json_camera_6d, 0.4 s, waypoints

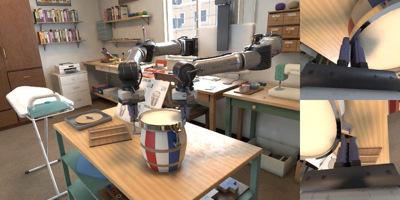R -69 55 913, 7 96 29, -91 18 -38, 3. L 139 58 888, 7 95 30, -99 3 13, 8. Base. Camera 536, -7 -96 -29
{"right": {"position": [-0.069, 0.055, 0.913], "rotation": [0.412, 0.237, -0.880, -0.909, 0.177, -0.378], "gripper": 0.003}, "left": {"position": [0.139, 0.058, 0.888], "rotation": [-0.117, 0.302, -0.946, -0.991, 0.028, 0.132], "gripper": 0.008}, "base": [0.000, 0.000, 0.000]}

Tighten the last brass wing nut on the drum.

{"right": {"position": [-0.069, 0.055, 0.913], "rotation": [-0.442, 0.286, -0.850, -0.895, -0.071, 0.441], "gripper": 0.000}, "left": {"position": [0.140, 0.058, 0.888], "rotation": [-0.121, 0.303, -0.945, -0.990, 0.029, 0.135], "gripper": 0.000}, "base": [0.000, 0.000, 0.000]}
